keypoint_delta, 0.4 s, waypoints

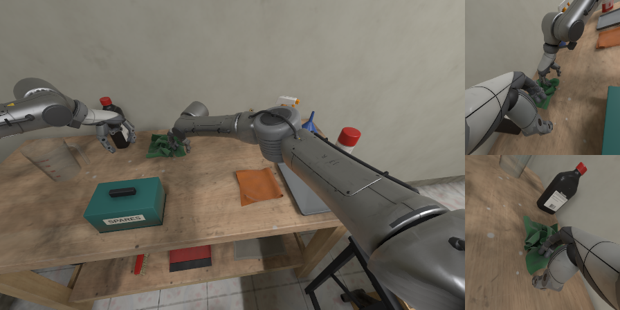R -227 543 641, 3 99 10, -88 -2 47, 50, tips 13 18 134, 26 84 136, 7 84 135, -11 43 71. L -375 402 496, 0 100 0, -53 0 -85, 50, tips 13 -18 134, 25 -84 135, 7 -84 136, -11 -44 72. Base. Head -8 42. Camera 735, 0 67 74, 100 0 0

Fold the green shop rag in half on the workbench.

R498518501504500499496499503t500501500i500500500m500500500r500500499 L500500500498500496503500504t500500500i500500500m500500500r500500499 B500500500
